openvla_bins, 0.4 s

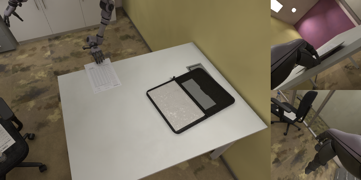R -1028 -576 1554, 1 61 79, -73 55 -41, 96, tips 15 -12 123, 26 105 124, 5 106 125, -16 106 122, -40 102 103. L -303 -222 1467, 28 94 17, -27 -10 96, 15, tips 22 -44 123, 22 -61 123, 5 -87 125, -14 -87 122, -36 -87 109. Base. Camera 1811, -1 -61 -79

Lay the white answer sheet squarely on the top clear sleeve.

128 128 128 128 128 128 255 128 128 128 128 128 128 128 128 128 128 128 128 128 128 128 128 128 126 125 128 128 30 128 128 128 128 134 126 128 128 128 128 128 128 128 128 128 128 128 128
